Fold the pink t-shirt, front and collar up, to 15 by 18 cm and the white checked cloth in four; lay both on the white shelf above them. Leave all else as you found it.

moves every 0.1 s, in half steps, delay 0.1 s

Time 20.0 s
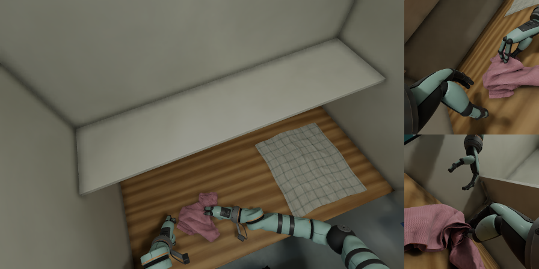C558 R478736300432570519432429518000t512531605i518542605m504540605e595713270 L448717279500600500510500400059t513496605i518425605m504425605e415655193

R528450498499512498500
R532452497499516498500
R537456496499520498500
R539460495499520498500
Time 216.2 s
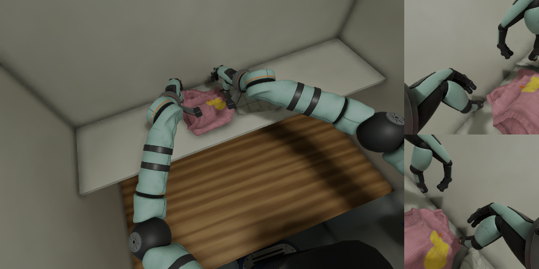C558 R498636382469590531455457578034t513516604i518563605m503562605e588613315 L466634374505589545513544411026t512480605i518441605m504441605e457629264

Lt526487497i501480500m500490502
R506496497 Lt541470486i503460492m500462501
Lt538455473i504453483m500446491
Lt515449464i504460478m500450483
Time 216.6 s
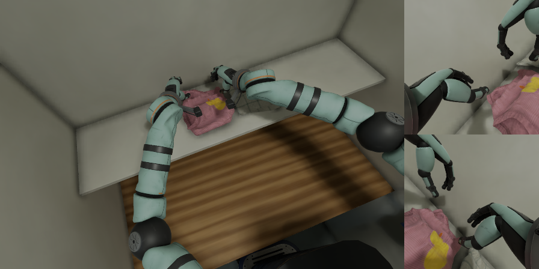C558 R498635382469590531455457578034t513516604i518563605m503562605e588613315 L467634374505589545513544411037t560445587i521396595m503395604e457629264

Lt491458469i502478484m500471484
Lt487478484i501493494m500488491
Lt491493496i499504503m500495495
Lt497506505i494523517m500519510
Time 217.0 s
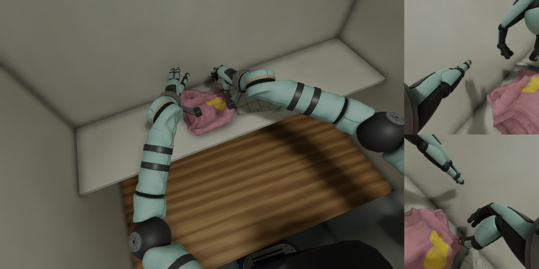C558 R498635382469590531455457578034t513516604i518563605m503562605e588613315 L466634374505589545513544411021t549415564i521386588m503376591e457629264

Lt495518510i492550522m500561511
Lt487530509i494565515m501582482
Lt477537501i498552504m502560463
Lt477531496i500528498m501526463
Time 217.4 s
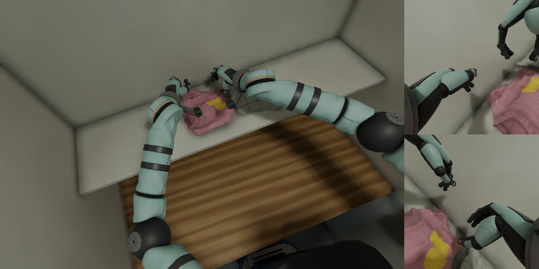C558 R498635382469590531455457578034t513516604i518563605m503562605e588613315 L467634374505589545513544411000t535442573i514447608m504458581e457629264

Lt484519495i500509498m501506483
Lt491510498i500503499m500502493
Lt496502497i500503499
L504498504t498502498i500503499
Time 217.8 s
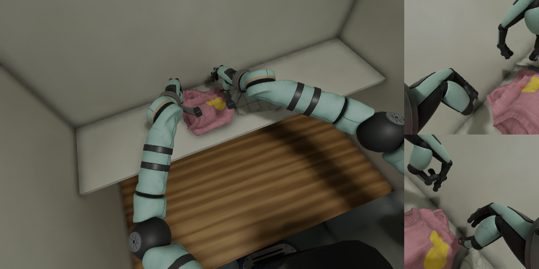C558 R498635382469590531455457578034t513516604i518563605m503562605e588613315 L466634374505589545513544411000t519462569i514459605m505463563e457629264

L503498514496498502500
L503502528494496501500
L506506543492494503500
L505512545489492505500
